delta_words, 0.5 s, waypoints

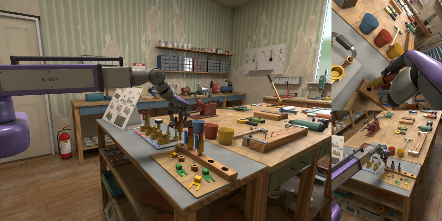R 59 188 743, 6 99 -11, 87 0 50, 28, tips 15 25 122, 24 67 123, 6 69 122, -8 28 64, -17 31 57. Base. Camera 323, 0 18 98, 100 0 0

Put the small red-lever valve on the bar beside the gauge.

R left 97 up 25 away 145 cw 1 close 15t502519494i499489497m500491497r500500499l500500501 B500500500
